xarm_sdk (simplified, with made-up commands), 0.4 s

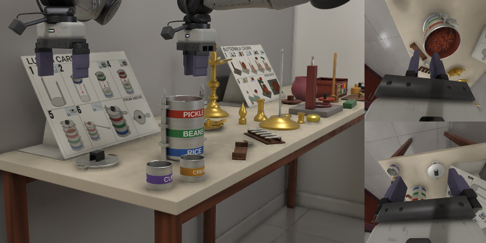R 611 -109 247, 0 0 -100, 3 -100 0, 94. L 308 40 235, 0 -1 -100, -34 -94 1, 26. Base. Camera 1327 684 331, -82 -55 -18, -56 83 0
right.set_servo_cartesian([611.1, -108.6, 246.9, 179.9, 0.0, 1.8])
right.set_gripper_position(850)
left.set_servo_cartesian([308.4, 39.8, 235.2, 179.4, -0.2, -20.0])
left.set_gripper_position(234)
base.move(0.0, 0.0, 0.0)

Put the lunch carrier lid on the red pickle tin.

right.set_servo_cartesian([611.3, -108.8, 291.1, 179.9, -0.1, 1.8])
left.set_servo_cartesian([309.2, 40.1, 279.9, 179.4, -0.2, -20.0])
base.move(0.1, 0.0, 0.0)
